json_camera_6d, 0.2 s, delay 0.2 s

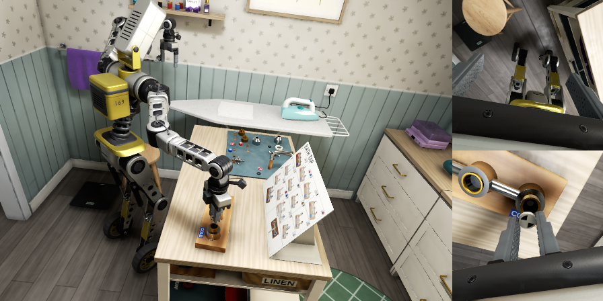R -41 226 1000, -11 84 54, 48 52 -71, 22. L -333 -515 1671, -11 84 53, 72 44 -54, 110. Base. Camera 852, 11 -84 -53
{"right": {"position": [-0.041, 0.226, 1.000], "rotation": [0.871, -0.180, 0.458, 0.480, 0.518, -0.708], "gripper": 0.022}, "left": {"position": [-0.333, -0.515, 1.671], "rotation": [0.682, -0.325, 0.655, 0.723, 0.435, -0.537], "gripper": 0.110}, "base": [0.000, 0.000, 0.000]}

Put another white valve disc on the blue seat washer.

{"right": {"position": [-0.048, 0.237, 0.996], "rotation": [0.871, -0.171, 0.460, 0.477, 0.517, -0.711], "gripper": 0.019}, "left": {"position": [-0.333, -0.515, 1.671], "rotation": [0.682, -0.325, 0.655, 0.723, 0.436, -0.537], "gripper": 0.110}, "base": [0.000, 0.000, 0.000]}
